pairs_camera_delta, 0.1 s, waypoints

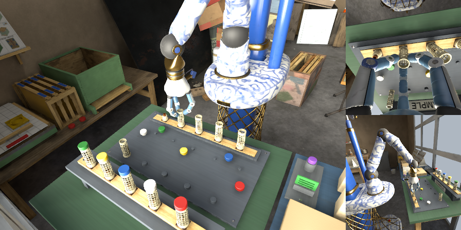R 26 -14 820, 11 78 62, 29 57 -77, 20, tips 0 -18 145, 17 9 145, -15 8 145. Base. Camera 566, -9 -79 -60

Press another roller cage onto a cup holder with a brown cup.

position x=+0 y=-3 z=-2 rotation rx=-0.1 ry=-0.5 rz=+0.7 grip=+7 thumb thumb_x=+0 thumb_y=-5 thumb_z=+0 index index_x=+4 index_y=+3 index_z=+0 middle middle_x=-4 middle_y=+2 middle_z=+0 | base forward=+0 left=+0 turn_left=+0.0
